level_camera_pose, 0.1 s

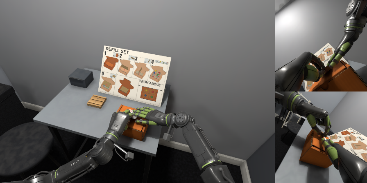R 75 667 495, -23 96 18, -78 -29 55, 31, tips 56 104 74, 27 145 95, 4 154 101, -17 145 97, -40 123 85. L -19 602 502, 29 56 78, -25 83 -50, 0, tips 15 -41 124, 24 -53 125, 6 -52 125, -10 -43 56, -22 -42 51. Base. Camera 1506, 2 65 76, 100 -3 0
R519667374477596518422471555031t500500500i500500500m500500500r500500500l500500500 L495650376529556578475583450000t500500500i500500500m500500500r500500500l500500500 B500500500

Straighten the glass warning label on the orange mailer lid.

R519669374477596518422471555030i500499502m500501500 L495650375529556578475583450000t501490496i499505498m500507497l501501501
